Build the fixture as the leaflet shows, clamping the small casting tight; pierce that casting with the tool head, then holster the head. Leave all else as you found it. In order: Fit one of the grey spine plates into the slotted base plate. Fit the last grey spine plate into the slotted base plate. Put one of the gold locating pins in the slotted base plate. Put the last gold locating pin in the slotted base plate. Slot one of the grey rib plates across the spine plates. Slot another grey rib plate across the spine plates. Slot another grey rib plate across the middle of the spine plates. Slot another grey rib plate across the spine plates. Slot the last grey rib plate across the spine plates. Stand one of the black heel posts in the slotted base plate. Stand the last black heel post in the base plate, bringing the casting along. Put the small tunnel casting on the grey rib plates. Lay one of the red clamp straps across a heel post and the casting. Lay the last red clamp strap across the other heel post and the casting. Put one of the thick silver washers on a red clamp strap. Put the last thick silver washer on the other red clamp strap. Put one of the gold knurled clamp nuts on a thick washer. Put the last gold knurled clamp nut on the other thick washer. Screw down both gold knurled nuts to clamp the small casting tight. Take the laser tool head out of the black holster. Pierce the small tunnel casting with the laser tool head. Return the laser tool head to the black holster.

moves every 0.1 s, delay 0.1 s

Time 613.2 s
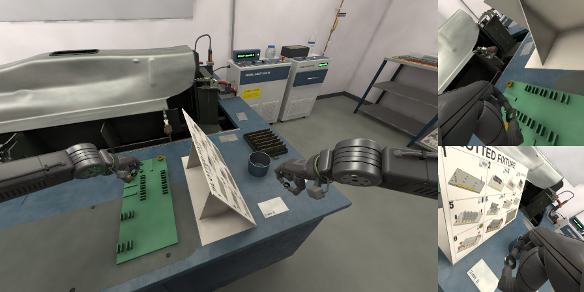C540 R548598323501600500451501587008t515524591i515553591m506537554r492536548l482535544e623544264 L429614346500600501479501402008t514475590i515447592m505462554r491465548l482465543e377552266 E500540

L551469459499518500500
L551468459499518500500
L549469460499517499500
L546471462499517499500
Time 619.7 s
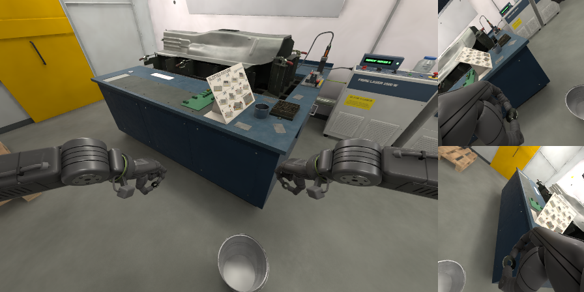C540 R548598324501600500451501587008t514524591i515552592m506537554r492536548l482535544e626544265 L455598325500600500449500414009t515476591i515447591m505462554r491465548l482465543e380547264 E500540

B475438540
B476441538
B477444536
B478447534
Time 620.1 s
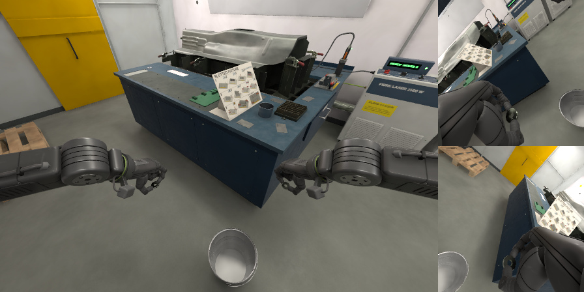C540 R548598324501600500451501587008t514524591i515552592m506537554r492536548l482535544e625544265 L455598325500600500449500414009t515476591i515447591m505462554r491465548l482465543e380547265 E500540

B480451531
Lt501495498i500503500 B481456528
B483460525
B485465522
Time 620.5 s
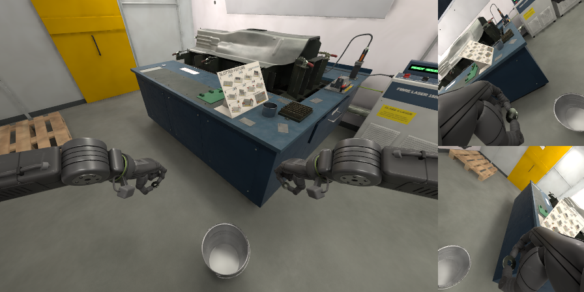C540 R548598324501600500451501587008t514524591i515552592m506537554r492536548l482535544e624544265 L455598325500600500449500414008t515476590i515447592m505462554r491465548l482465543e379547265 E500540

B488470519
B490476516
B492481513
B494487509
